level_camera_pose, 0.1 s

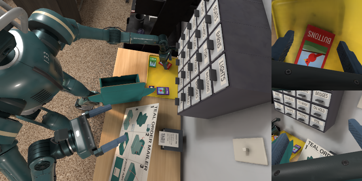R -19 458 64, 90 7 43, 43 -36 -83, 110. L 330 890 555, 43 87 -22, -46 0 -89, 80. Base. Camera 917, 10 93 35, 99 -10 0
R495614266590507543543464417110 L582722389543587478454500411080 B500500500

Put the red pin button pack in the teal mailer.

L583724389543587478454500411080
